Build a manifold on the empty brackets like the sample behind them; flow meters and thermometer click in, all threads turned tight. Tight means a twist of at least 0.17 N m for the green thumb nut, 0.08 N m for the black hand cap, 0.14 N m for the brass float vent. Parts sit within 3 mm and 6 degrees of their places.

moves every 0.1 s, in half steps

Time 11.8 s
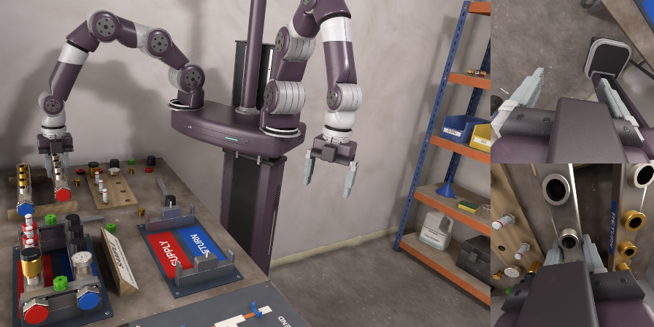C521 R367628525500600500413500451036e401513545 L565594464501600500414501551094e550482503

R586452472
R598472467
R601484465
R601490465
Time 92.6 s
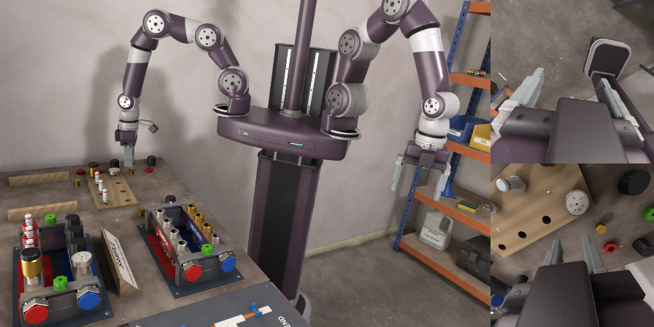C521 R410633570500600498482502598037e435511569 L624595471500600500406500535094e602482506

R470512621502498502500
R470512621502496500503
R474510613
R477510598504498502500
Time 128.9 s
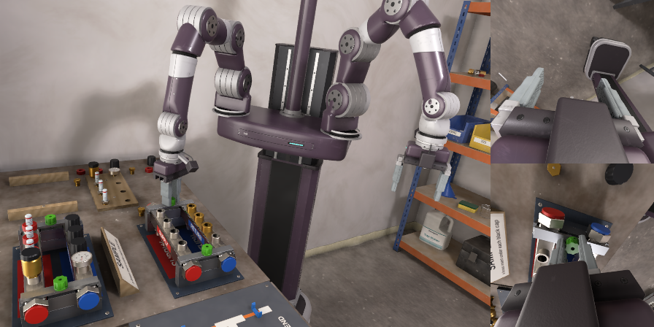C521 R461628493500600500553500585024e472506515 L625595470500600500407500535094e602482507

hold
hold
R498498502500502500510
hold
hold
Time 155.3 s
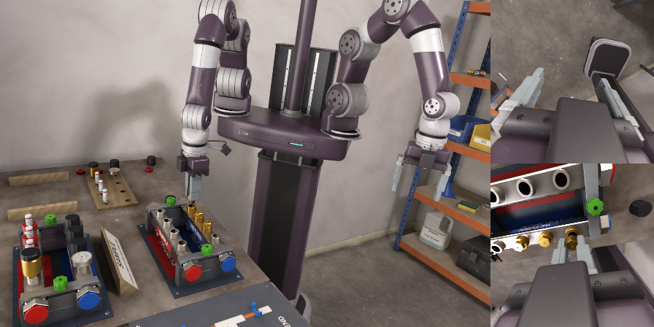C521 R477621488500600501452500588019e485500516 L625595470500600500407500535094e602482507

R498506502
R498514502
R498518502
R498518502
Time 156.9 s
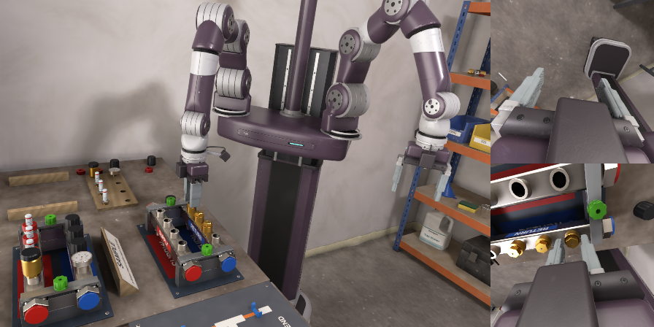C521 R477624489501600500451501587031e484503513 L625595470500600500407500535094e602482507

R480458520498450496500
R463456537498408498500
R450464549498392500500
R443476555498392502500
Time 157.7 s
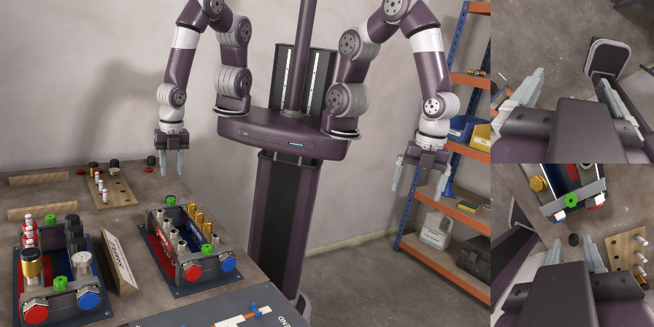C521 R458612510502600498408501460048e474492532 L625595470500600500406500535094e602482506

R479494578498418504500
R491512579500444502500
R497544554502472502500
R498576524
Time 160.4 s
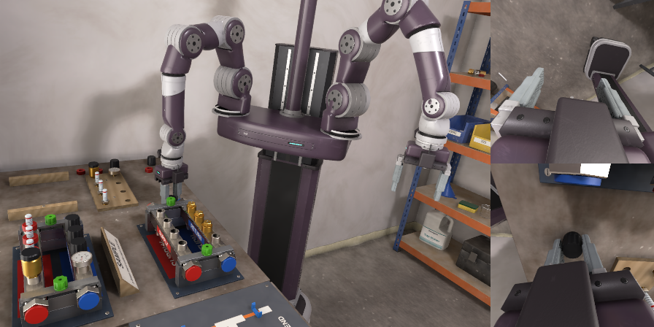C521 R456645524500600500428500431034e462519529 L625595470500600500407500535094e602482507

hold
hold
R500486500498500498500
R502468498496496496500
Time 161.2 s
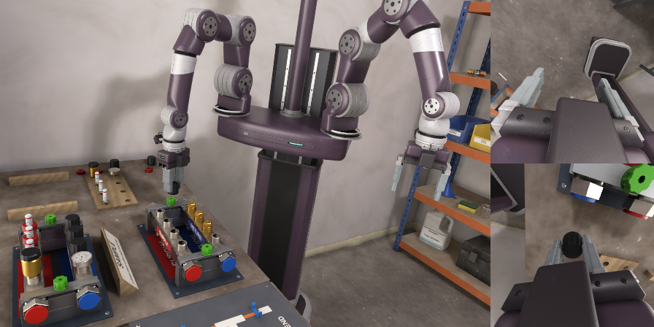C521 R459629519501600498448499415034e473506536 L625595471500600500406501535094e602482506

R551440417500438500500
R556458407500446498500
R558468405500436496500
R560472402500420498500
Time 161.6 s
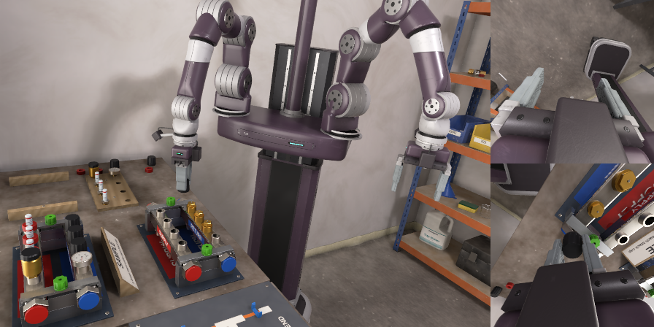C521 R471618499501600500493500400034e483501531 L625595470500600500407501535094e602482507

R558474405498410498500
R558474405496406498500
R558472405496406498500
R558478407498408498500
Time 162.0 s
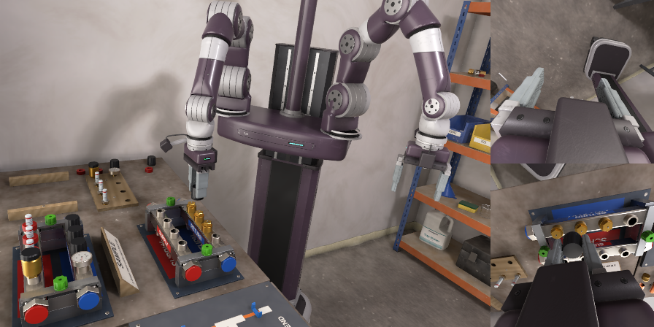C521 R483612478501600500558499419034e490502522 L625595470500600500407501535094e602482507

R549502419498412498500
R539526436498420498500
R521536464496450502500
R507532487496480504500
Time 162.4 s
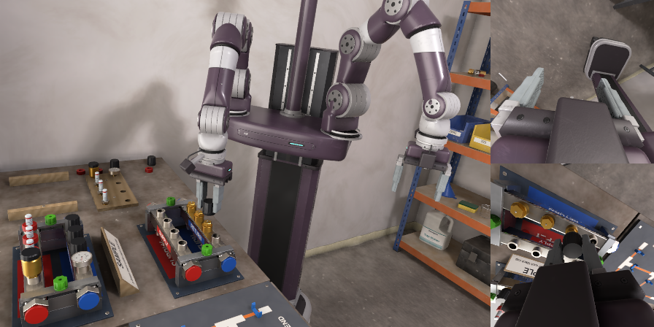C521 R491616464501600501592499460034e494509512 L625595470500600500407500535094e602482507

R500518500
R498506502
hold
hold
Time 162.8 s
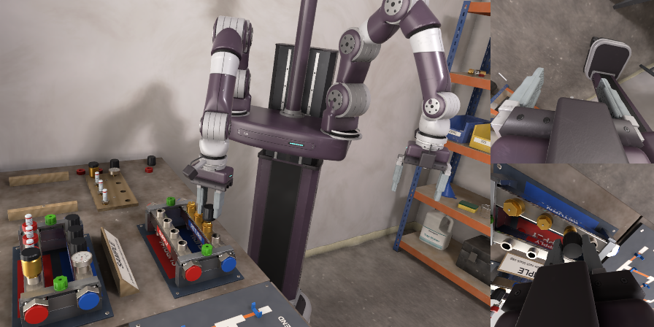C521 R491619464500600500593500462034e495511511 L625595470500600500406500535094e602482507

R494504503500494500500
R492510505500488500500
R494520505
R496526504
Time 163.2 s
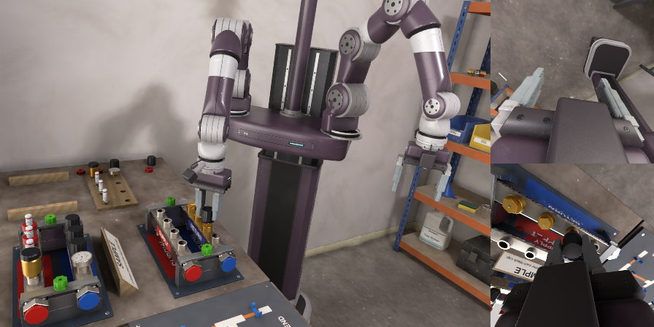C521 R490621464500600500594500467034e494513510 L625595470500600500407500535094e602482507

R498524502
R500518502
R500510504
hold
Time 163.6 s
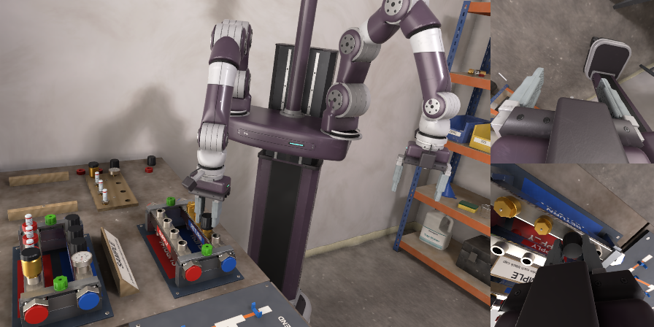C521 R490625464500600500594500467034e494515509 L625595470500600500407500535094e602482507

R498500502
hold
R498500502500508500500
R498500502500548500500
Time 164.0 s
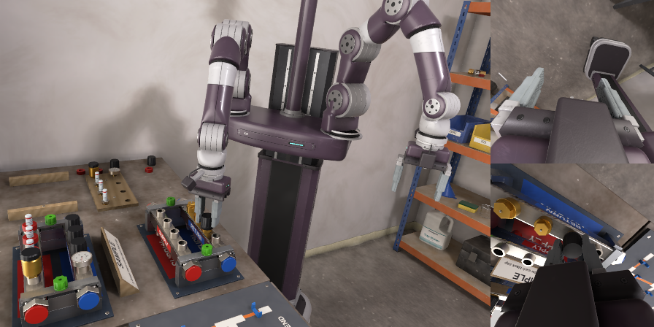C521 R490625464500600500592500460034e494515509 L625595470500600500406500535094e602482506

R498500502500592500500
R498500502500614500500
R498500502500616500500
R498500502500616500500
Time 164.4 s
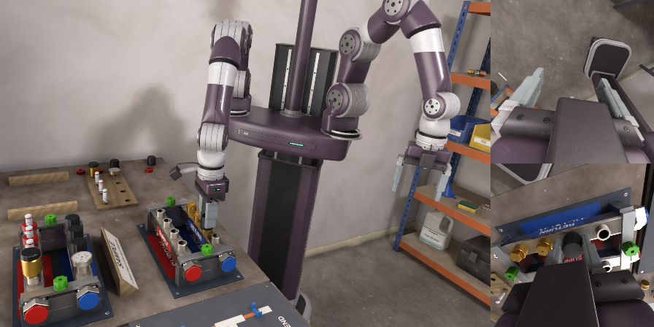C521 R490625464500600500531500405034e494515508 L625595470500600500407500535094e602482507

R498500502500616500500
R498500502500616500500
R498500502500616500500
R498500502500618500500
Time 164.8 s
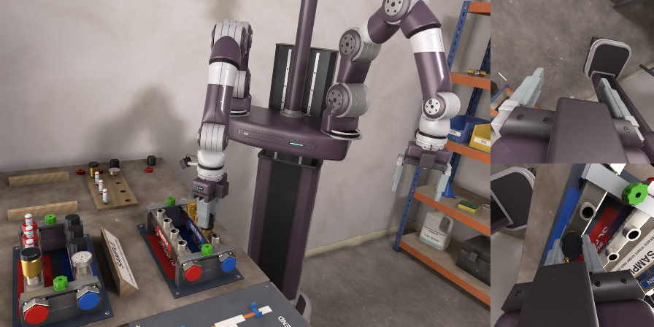C521 R490626464500600500446500416034e494515508 L625595470500600500407500535094e602482507

R498500502500616500500
R498500502500614500500e500506504 Le500498500
R498500502500616500500
R498500502500618500500
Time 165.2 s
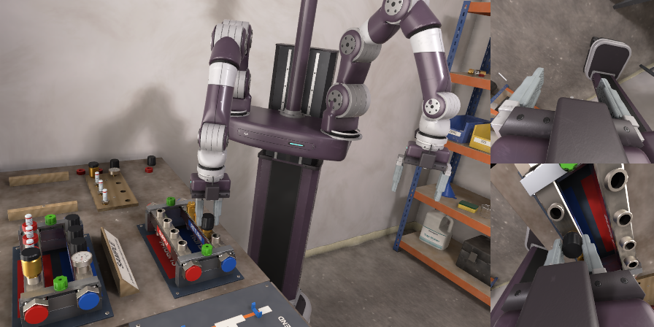C521 R490626464499600500401500489034e494516509 L625595470500600500407500535094e602482506

R498500502500616500500
R498500502498616500500
R498500502498618500500
R498500502500616500500
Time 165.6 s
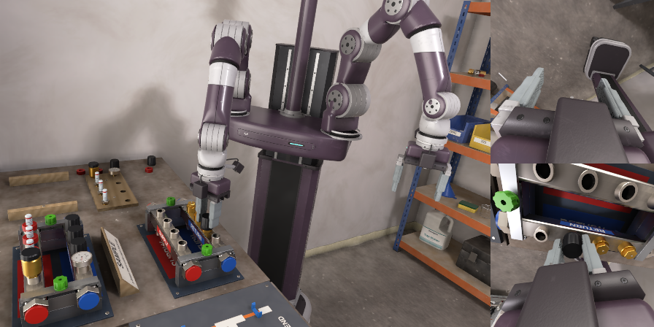C521 R490626464499600500429499570034e494515509 L625595470500600500407500535094e602482506

R498500502500614500500
R498500502498616500500
R498500502498618500500
R498500502500616500500
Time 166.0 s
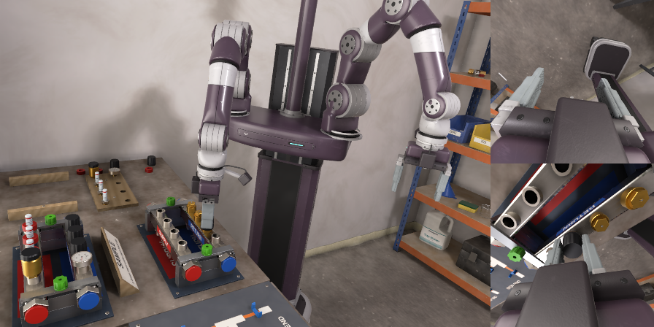C521 R490626464499600500509500600034e494515508 L625595470500600500407500535094e602482506

R498500502500614500500
R498500502498616500500
R498500502498616500500
R498500502498616500500e501506506 Le500498500
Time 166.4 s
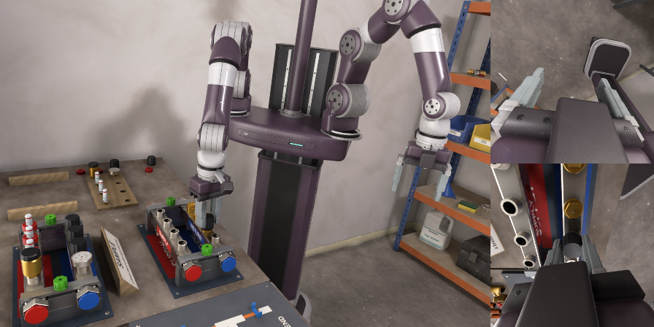C521 R490626464500600500583500556034e494515508 L625595470500600500407500535094e602482506

R498500502498608500500
R498500502500566500500
R498500502500524500500
hold
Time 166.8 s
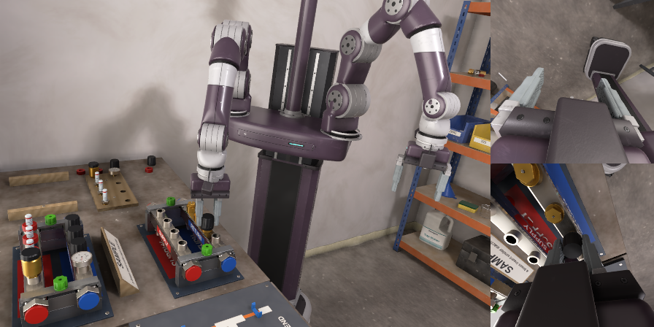C521 R490626464500600500598500518034e494516509 L625595470500600500407500535094e602482506

hold
R498500502500500500510
hold
hold
hold
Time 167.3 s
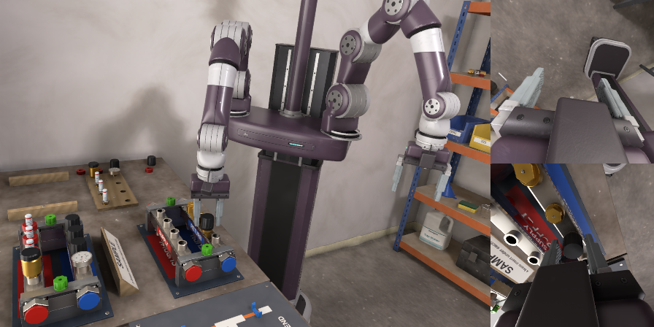C521 R490626464500600500598500518044e494516509 L625595470500600500407500535094e602482506

R500498502498492500500
R500498502500452500500
R498498502500408500500
R498498502500388500500
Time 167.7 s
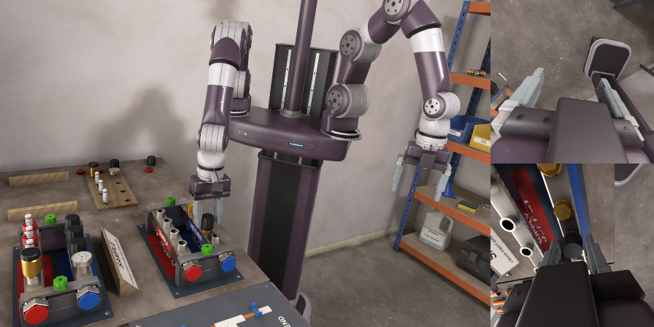C521 R490626464500600500585500552044e494516509 L625595470500600500406500535094e602482506

R498498504500386500500
R500500504500386500500
R500500502500386500500
R498498502500386500500
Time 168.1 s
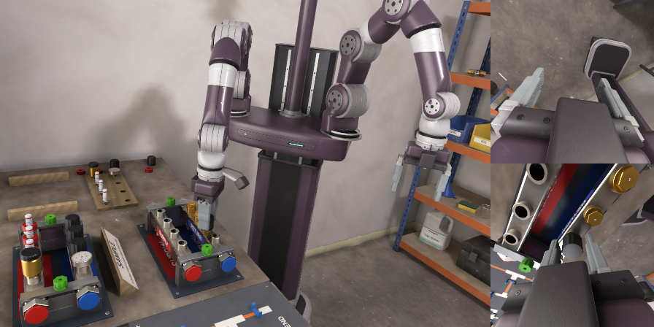C521 R490626464499600500515500599044e494516508 L625595470500600500407500535094e602482506

R498498502500386500500
R498498502500386500500
R500498502500386500500
R500498502500388500500
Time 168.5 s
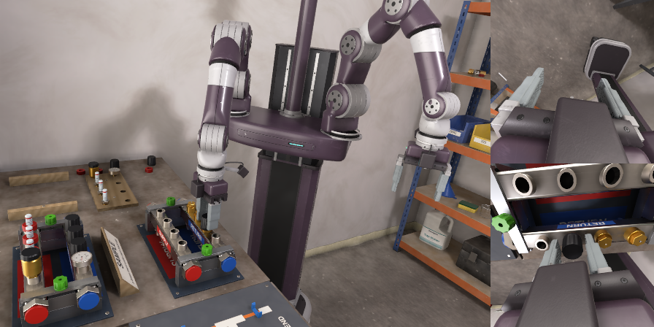C521 R490626464499600500435500576044e494515508 L625595470500600500407500535094e602482506

R498498502500386500500
R498498502500384500500
R498498504500386500500
R500498504500386500500e500504504 Le500498500
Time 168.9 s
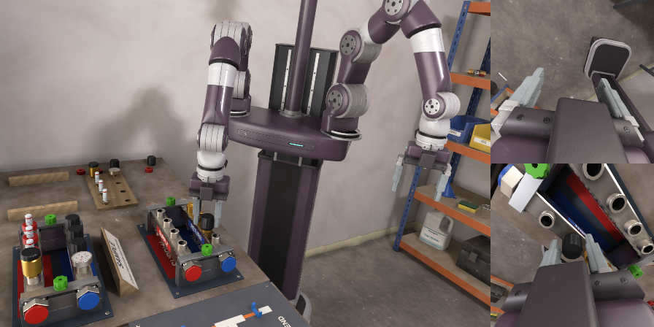C521 R490626464500600500400500499044e494515508 L625595470500600500407500535094e602482506

R500498502500386500500
R500498502500388500500
R498500502500386500500
R498500502500386500500
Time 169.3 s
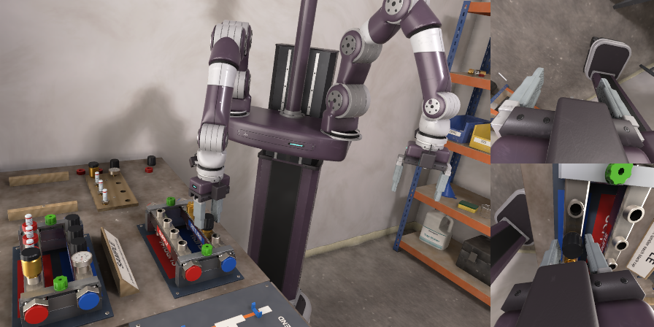C521 R490626464500600500437500423044e494516508 L625595470500600500406500535094e603482506

R498498502500386500500
R498498502498386500500
R500498504498386500500
R500498504500388502500
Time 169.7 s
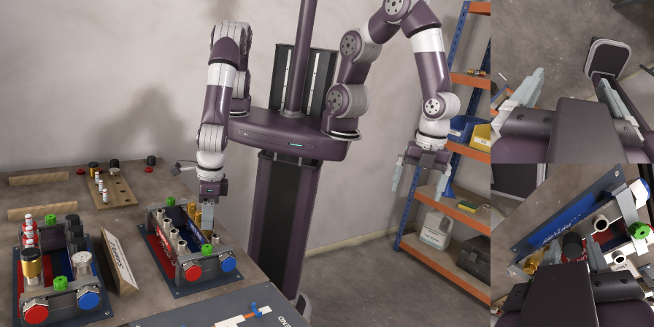C521 R490626464500600500519500402044e494515508 L625595470500600500407500535094e603482506

R498498502500388502500
R498500502500386500500
R498498502500392498500
R500498502500424500500
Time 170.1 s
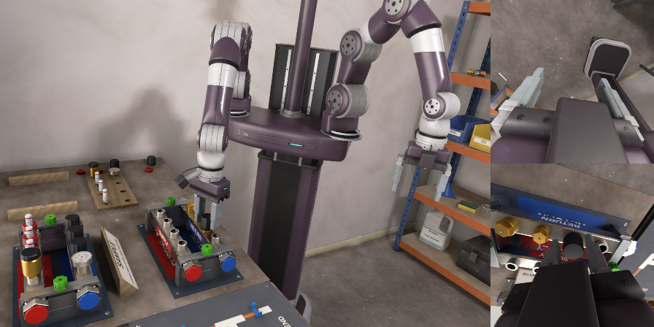C521 R490626464500600500586500449044e494515508 L625595470500600500407500535094e603482506

R500498502498458500487
R498498502498482500500
hold
R498498502
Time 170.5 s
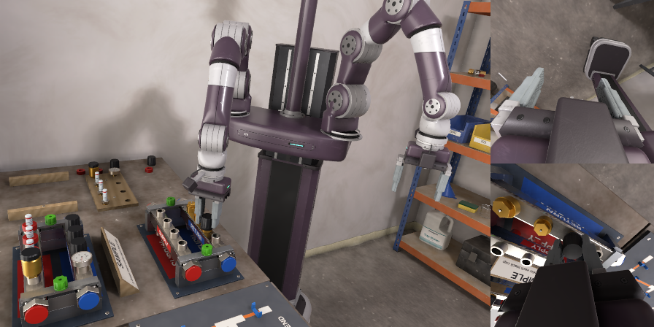C521 R490626464499600500594501467034e494515508 L625595470500600500406500535094e602482506

R498498502500508500496
R498498502500550500500
R498498502500594500500
R498498502500612500500e499504506 Le500498500
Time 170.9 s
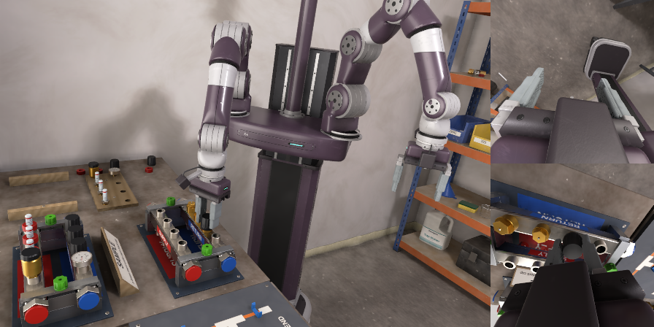C521 R490626464499600500576501435034e494515508 L625595470500600500407500535094e603482506

R498498502500616500500
R498498502500616500500
R498498502500616500500
R498498502498616500500
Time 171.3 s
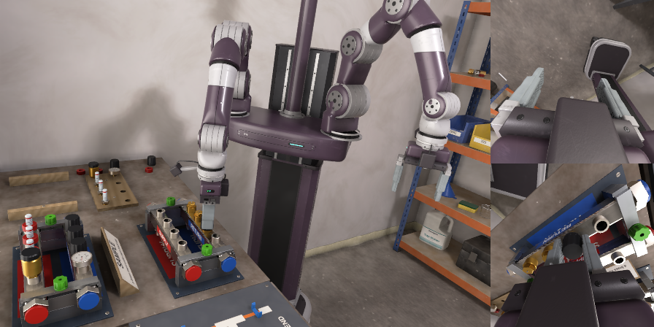C521 R490626464499600500499500400034e494516508 L625595470500600500407500535094e603482506

R498498502498618500500
R498498502500616500500
R498498502500614500500
R498498502498616500500
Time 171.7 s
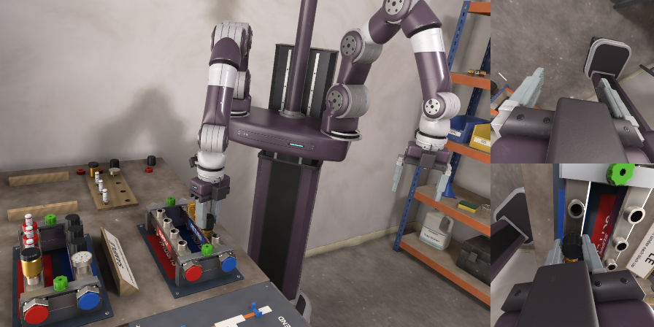C521 R490626464499600501422500438034e494516508 L625595470500600500407500535094e603482506

R498498502498618500500
R498498502500618500500
R498498502500616500500
R498498502498616500500
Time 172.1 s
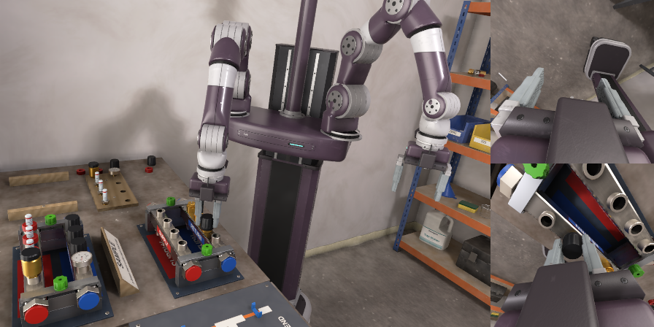C521 R490626464500600501402500521034e494516508 L625595470500600500407500535094e603482506

R498498502498618500500
R498498502500616500500
R498498502500616500500e501504506 Le500498500
R498498502498616500500
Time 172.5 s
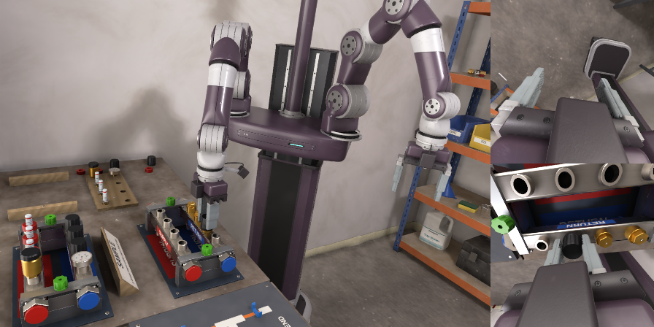C521 R490626464500600500455500589034e494516508 L625595470500600500407500535094e603482506

R498498502498616500500
R498498502500616500500
R498498502500618500500
R498498502500616500500
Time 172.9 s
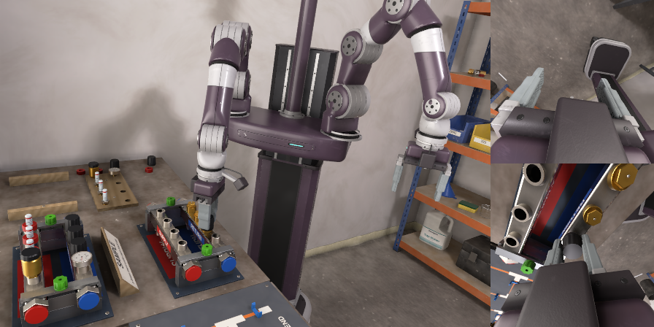C521 R490626464500600500541500591034e494516508 L625595470500600500407500535094e603482506

R498498502500616500500
R498498502500616500500
R498498502500610500500
R498498502500568500500
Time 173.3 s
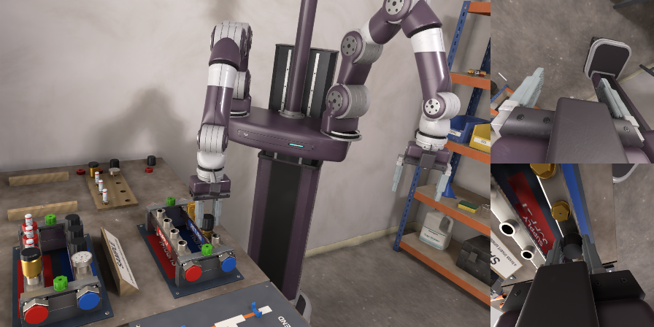C521 R490626464500600500596500528034e494516508 L625595470500600500407500535094e603482506

R498498502500522500500
hold
hold
R498498502500500500510
